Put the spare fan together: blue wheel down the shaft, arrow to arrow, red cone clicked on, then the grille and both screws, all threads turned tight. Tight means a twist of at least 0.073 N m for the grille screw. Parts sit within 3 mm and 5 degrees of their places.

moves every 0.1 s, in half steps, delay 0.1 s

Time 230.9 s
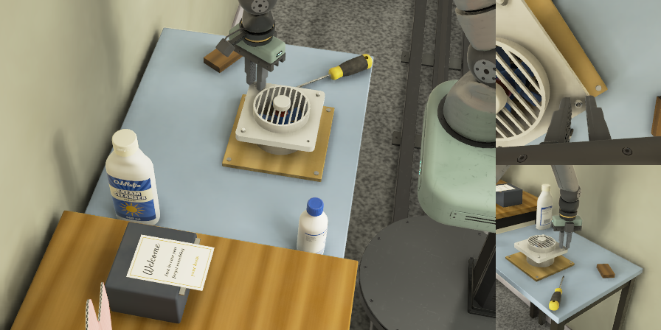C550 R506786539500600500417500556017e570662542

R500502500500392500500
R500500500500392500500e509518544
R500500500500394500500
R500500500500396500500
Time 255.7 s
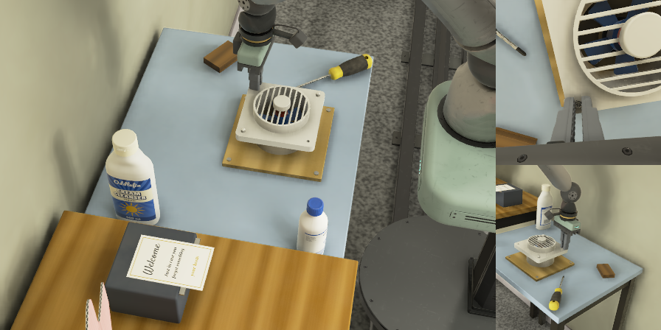C550 R506786539500600499464499407008e556666496

hold
hold
hold
R500500500500468500510
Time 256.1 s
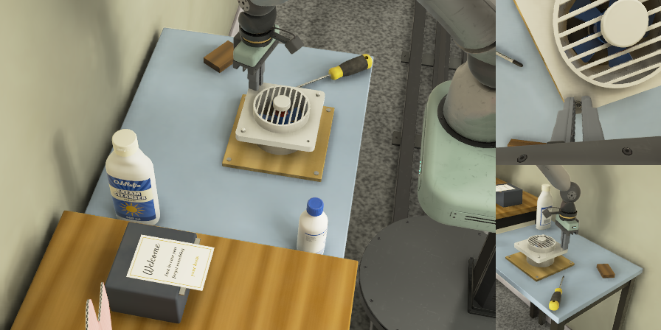C550 R506786539500600500452500412008e556667494

R500500500500436500509
R502500500500416500500
R500500500500402500500
R500500500500398498500
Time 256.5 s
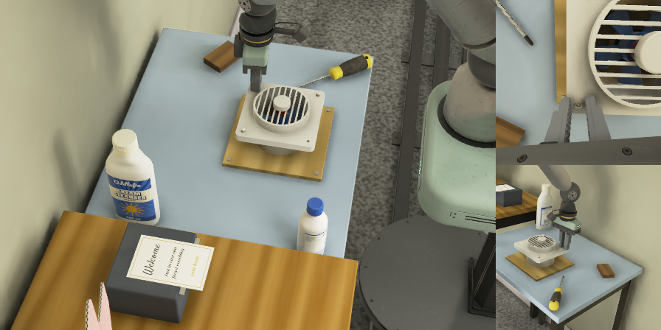C550 R506786539500600500501500400017e557665498

R500500500500396500500
R500500500500396500500
R500500500500398500500
R498500500500396500500
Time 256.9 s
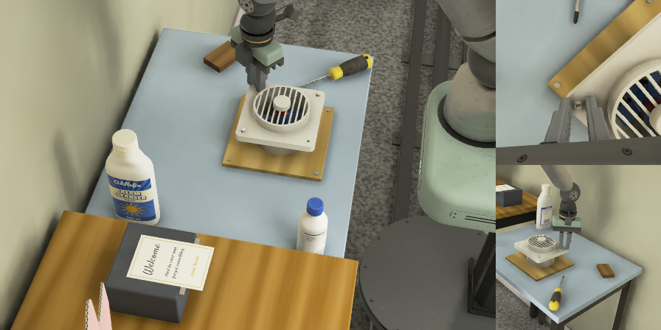C550 R506786539500600501578500438017e560662507

R500500500498396500500
R500500500498398500500
R500500502500398500500
R500500500500396500500
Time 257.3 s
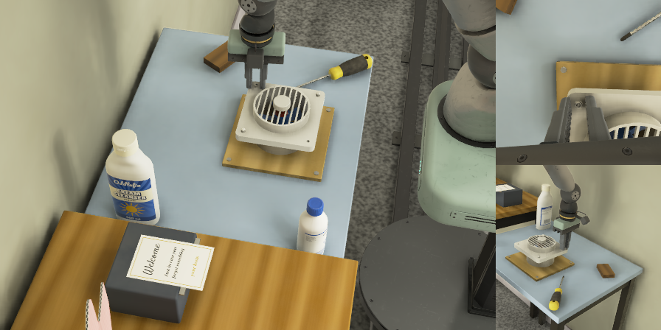C550 R506786539500600500600500502017e561661513

R500500500500398500500
R500500500500410500500
R500500500500428500500
R500500500500458500500
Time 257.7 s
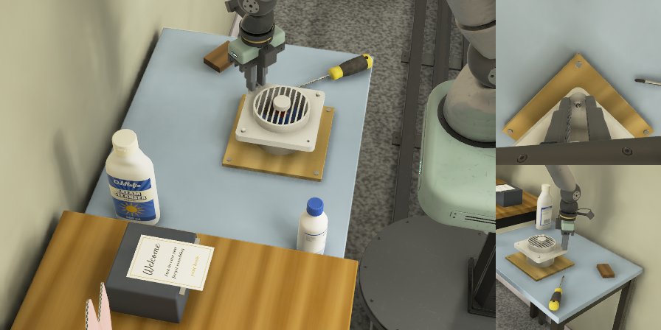C550 R506786539500600500574500567017e563660520

R500500500500486500500
hold
R500500500500500500484
hold
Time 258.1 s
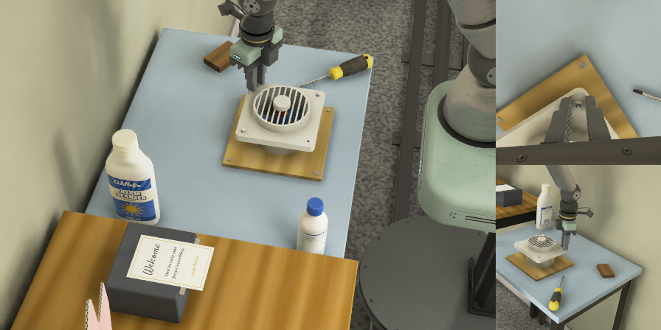C550 R506786539500600500565500576017e564660521

hold
hold
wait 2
R500500500500534500500
R500500500500568500500
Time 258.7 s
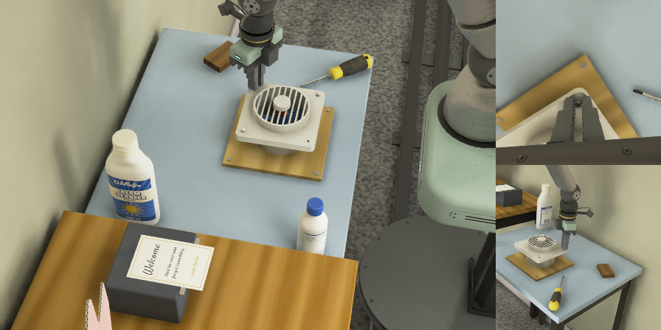C550 R506786539500600500572500569008e563660520

R502500500500588500500
R500500500500598500500
R500500500500594500500e494502478
R500500500500578500500
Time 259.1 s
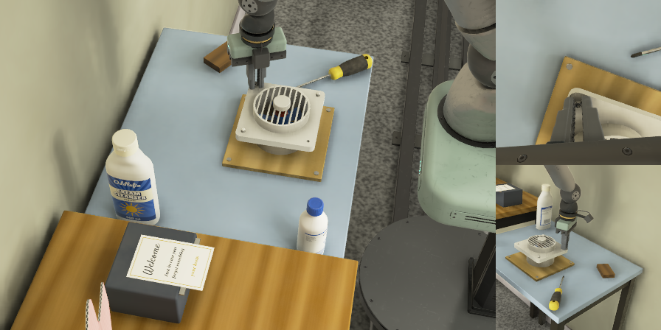C550 R506786539500600500599500515008e562661516

R500500500500544500500
R500500500500514500500
hold
hold
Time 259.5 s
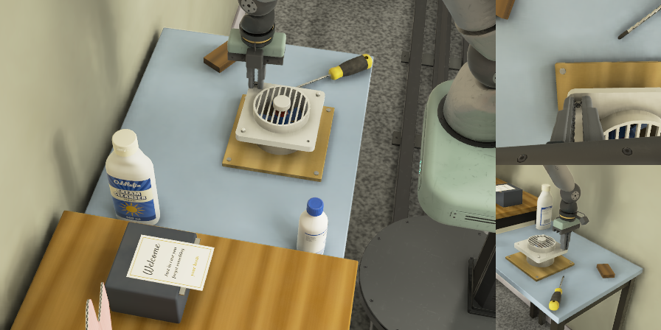C550 R506786539500600500599500486008e561661513

R500500500500532500500
R500500500500566500500
R500500500500588500500
R500500498500600500500
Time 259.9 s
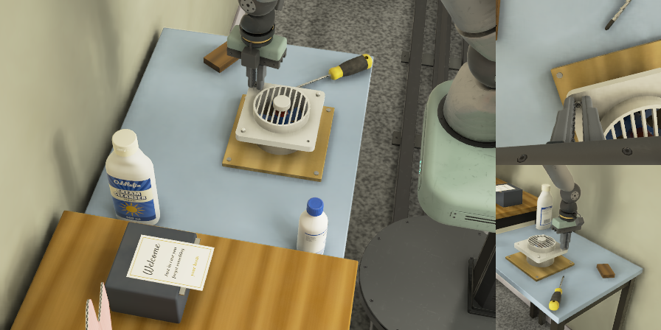C550 R506786539500600500589500455008e561661511

R500500498500594500500
R500500500500576500500
R500500500500544500500
hold
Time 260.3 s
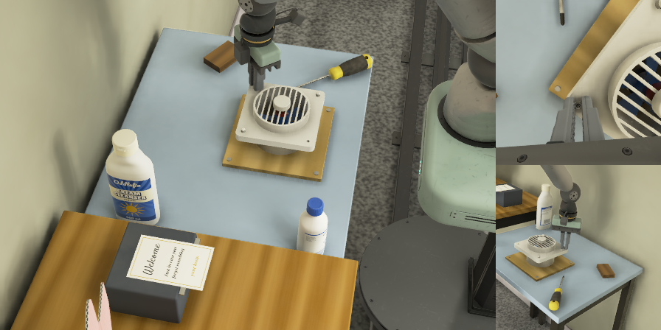C550 R506786539500600500545500411008e559663505

hold
R500500500500532500500
R500500500500566500500
R498500500500588500500
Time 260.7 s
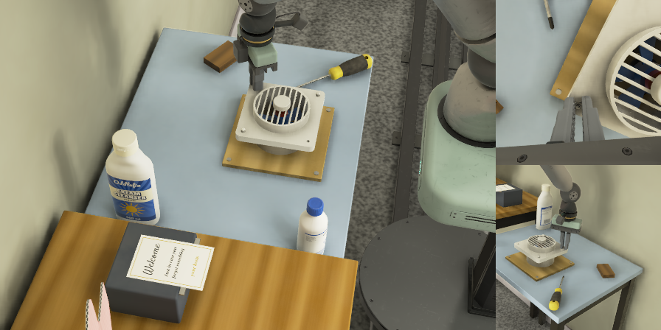C550 R506786539500600500526500404008e558663503

R498500500500598500500
R498500500500592500500
R498500500502578500500
R500500500502546500500e494512474
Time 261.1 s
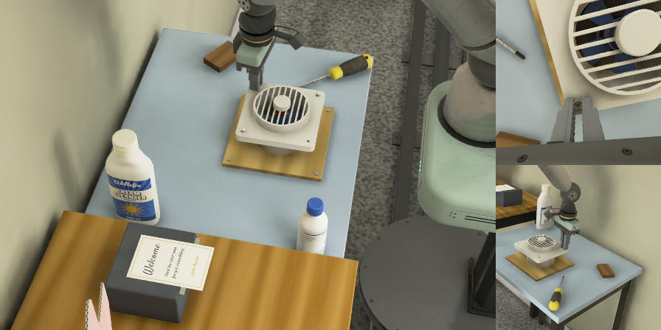C550 R506786539500600500453500412008e556667494

R500500500
hold
hold
R500500500500468500510
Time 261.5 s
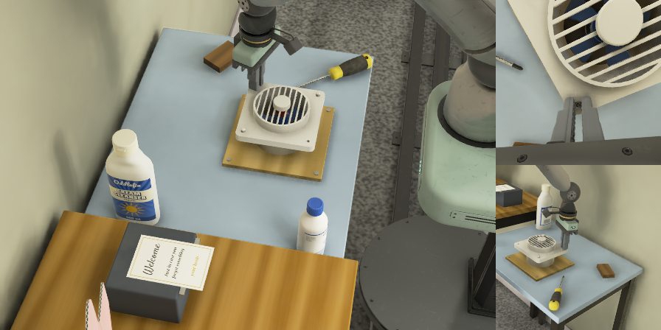C550 R506786539500600500447500415008e555668493

R500500500500436500509
R500500500500414500500
R500500500500400500500
R500500502500394500500
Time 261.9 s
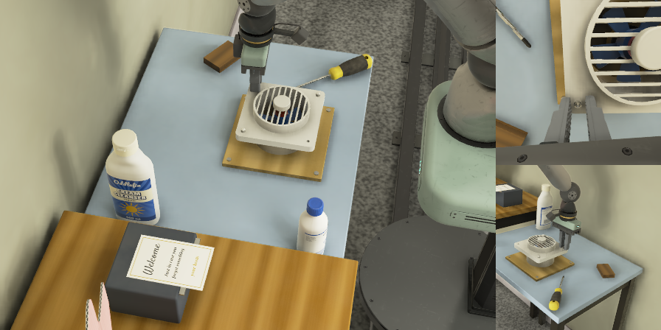C550 R506786539500600500496500400017e557666497

R500500500500394500500
R500500500500394500500
R500500500500396500500
R500498502500396500500
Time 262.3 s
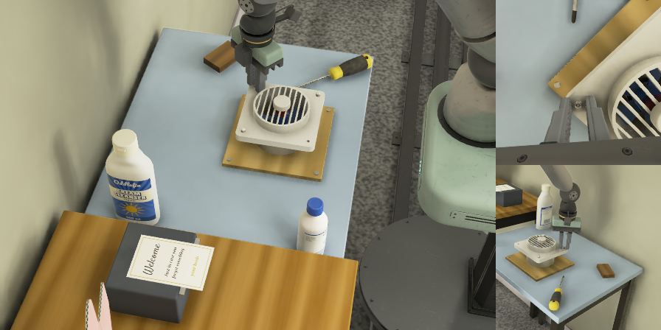C550 R506786539500600500570501428017e559663505

R500500500500394498500
R500500500500394498500
R500500500498396500500
R500500500498396500500
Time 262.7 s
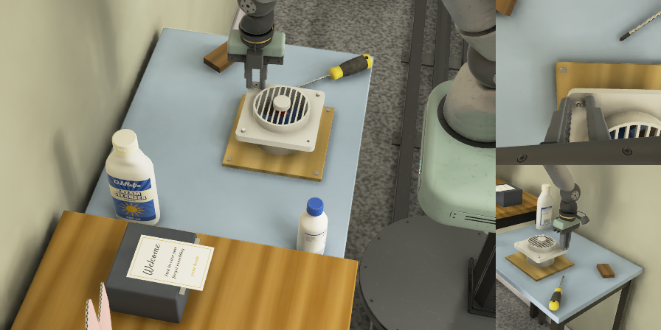C550 R506786539500600500600500501017e561661512

R500500500500396500500
R500500500500408500500
R500500500500426500500
R500500500500456500500
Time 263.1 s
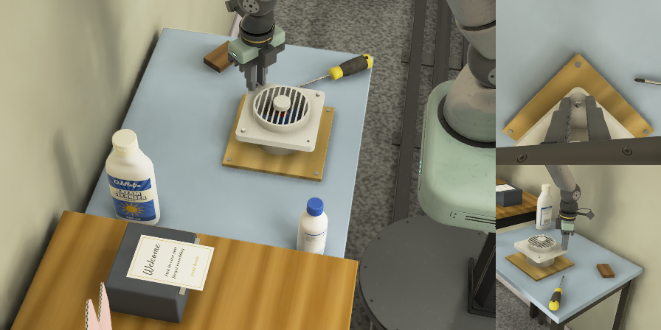C550 R506786540500600500574500567017e563660519

hold
R500500500
R500500498500502500483
R500500500
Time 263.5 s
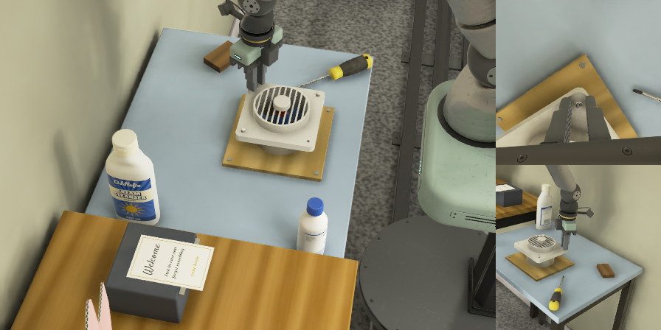C550 R506786539500600500565500576016e564660521

R500500500500500500500
hold
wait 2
R500500500500532500500
R500500500500566500500
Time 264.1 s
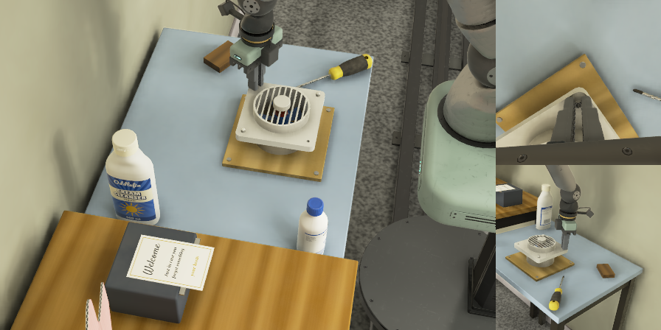C550 R506786539500600500567500574008e564660521

R500500500500590500500
R500500500500600500500
R500500500500594500500
R500500500500578500500
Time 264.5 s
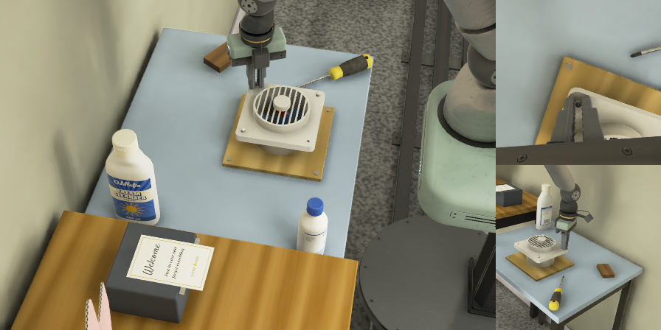C550 R506786539500600500599500515008e562661516

R500500500500546500500
hold
hold
R500500500500500500510
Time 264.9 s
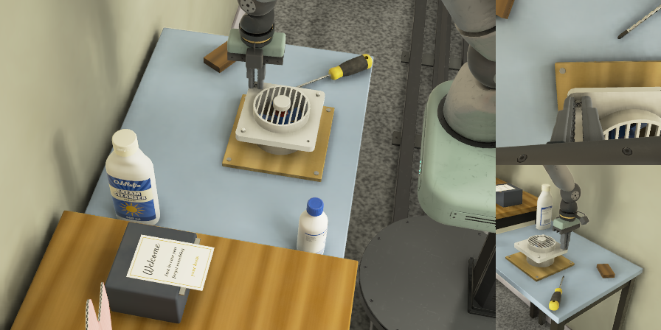C550 R506786539500600500599500487008e561661512

hold
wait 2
R500498500
R500490500500496500500
R496480498502490500500
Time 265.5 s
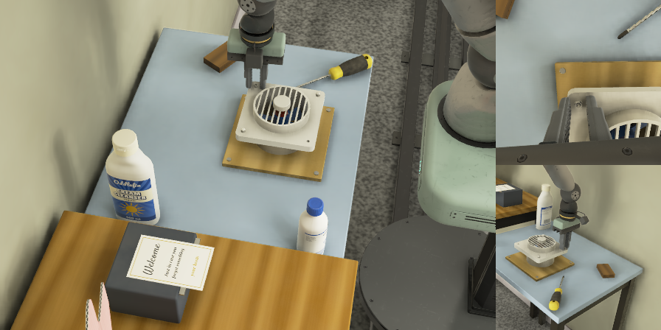C550 R506786539500600500599500487018e561661512

R480480488502480500500
R462486479504468500503
R449496471506452500500
R443504467506442502500
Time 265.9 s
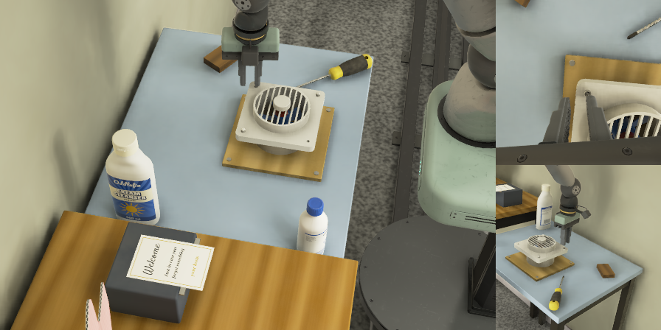C550 R502782537500600502600500502021e562661511

R433512463506440502500
R427518459506440502503
R423520455506438504500
R421520457506438506500
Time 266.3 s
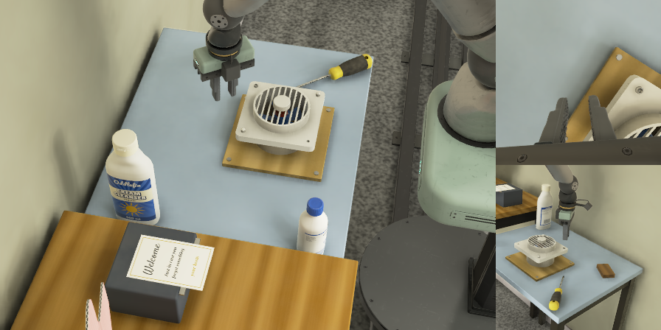C550 R485785527497600506586500551024e553668509

R419522455506440506500
R419522455504440506503
R421522455502438506500
R421520455502438506500
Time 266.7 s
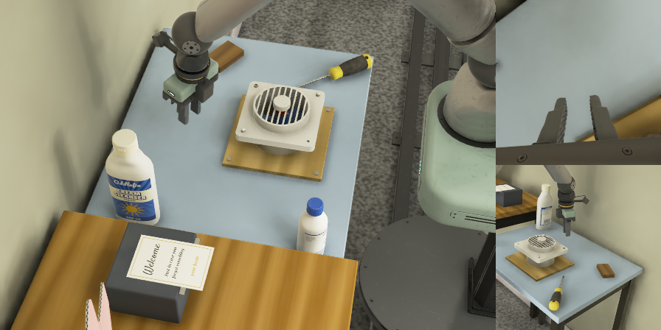C550 R468790517489599507553500585027e544677509

R419520453502438508500
R421520455502440508503
R425520459500444508500
R433518461500448508500
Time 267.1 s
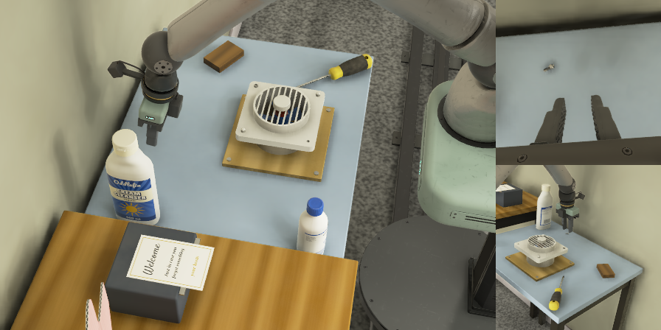C550 R452794509483599503515500599030e537685510

R451514473500462506500
R470508483500476504500
R486504494
hold
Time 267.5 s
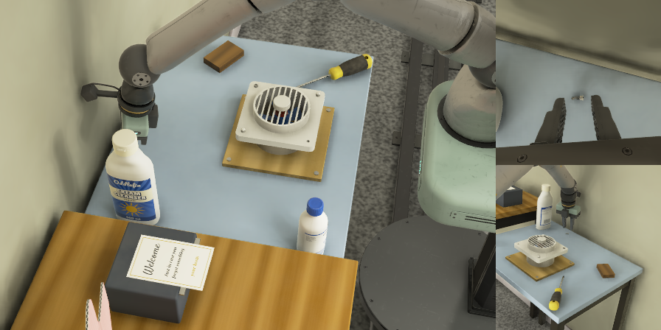C550 R441797502479598497484500599030e531695512

R500500500
hold
R500502500
R500512500
R500522500500498500497
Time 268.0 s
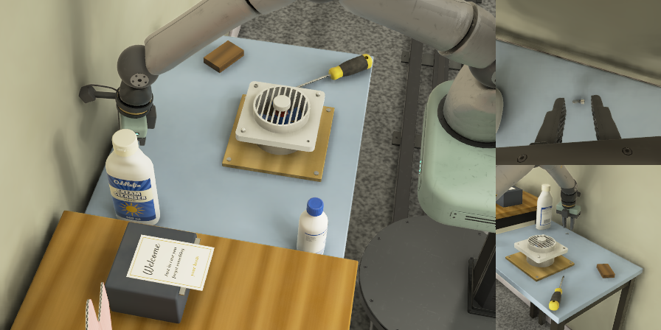C550 R441797502479598497484500599030e531695512

R500528500
R500528500
R500524500
R500516500
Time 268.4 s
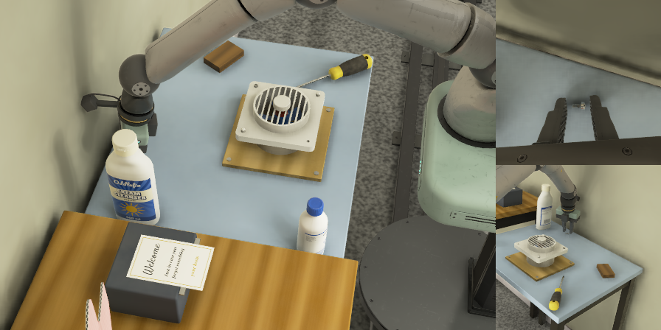C550 R441803502479598497483500599027e530698513

R500508500
hold
hold
R500500500500500500473
hold
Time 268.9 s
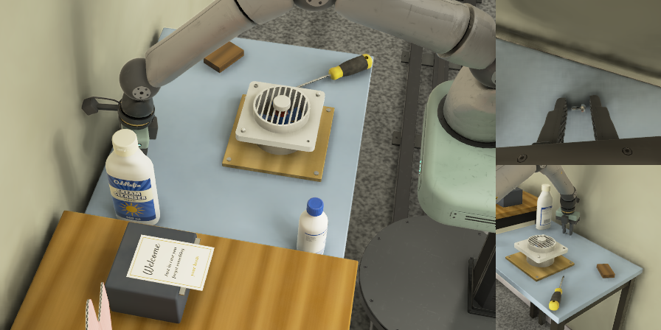C550 R441805502479598497483500599027e529700512

hold
hold
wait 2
R500490500
R504476500
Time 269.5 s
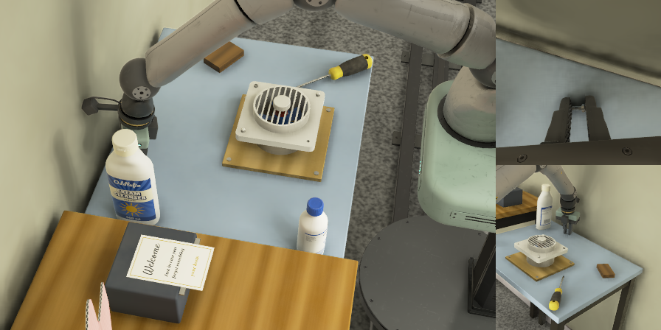C550 R441805502479598497483500599016e529700512

R516462502
R532456501
R558468501
R576490503500500498500
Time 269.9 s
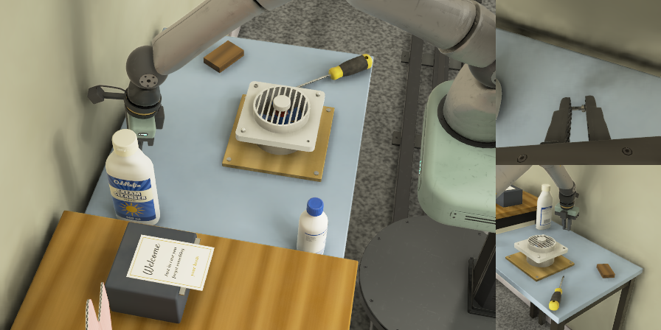C550 R446797502479598497483500599016e533692513

R572516505
R554534503
R530536499
R510526500
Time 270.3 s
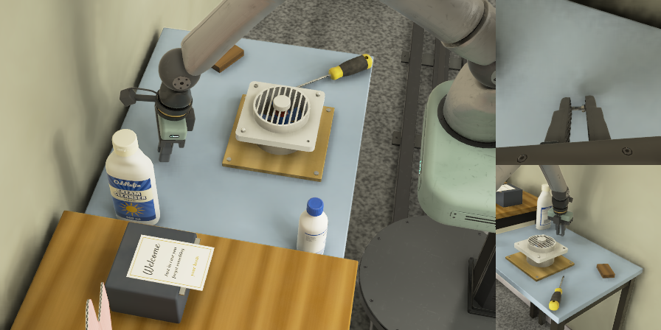C550 R460801503480598497483500599016e539683514

R502518500
R500510500
R500506498
R500506498
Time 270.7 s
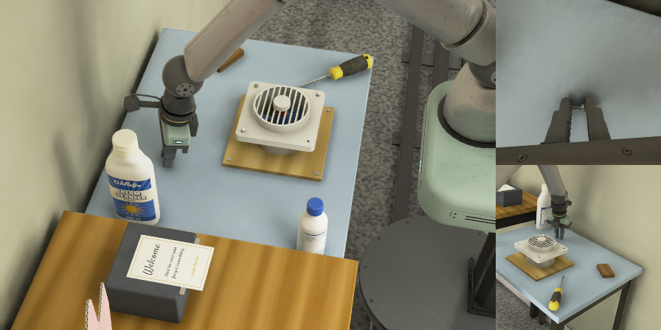C550 R460804503480598497483500599016e538685513

R500504500
hold
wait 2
R500500500500500500510
hold
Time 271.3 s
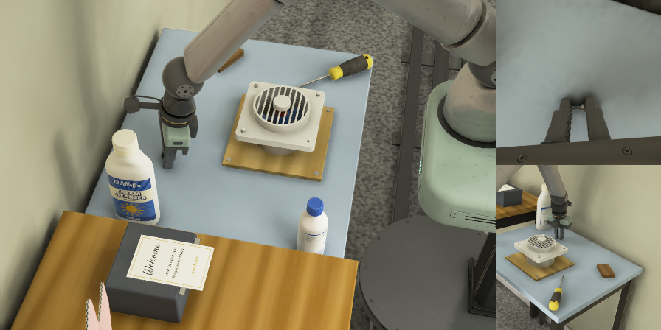C550 R460805503480598497483500599016e537685513

hold
hold
R500494500
R500482500500496500500
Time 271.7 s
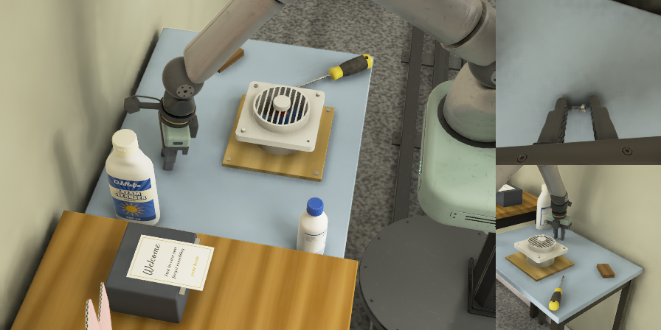C550 R460805503480598497483500599026e537685513

R500480500500482498500
R500486500500460494500
R500490504502444492500
R500490504504436492500
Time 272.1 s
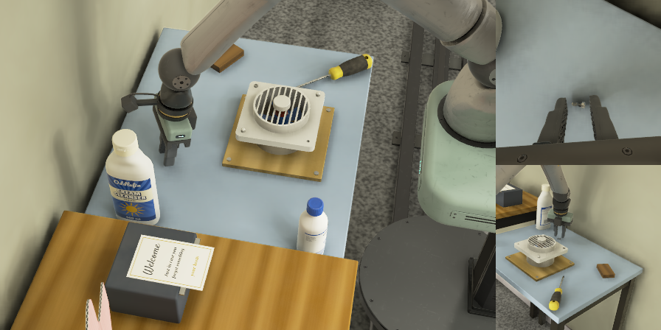C550 R460801503483598493463500593026e538685517

R500492504506434494500
R502494504506434494500
R502494504506436494500
R500494504506436494500
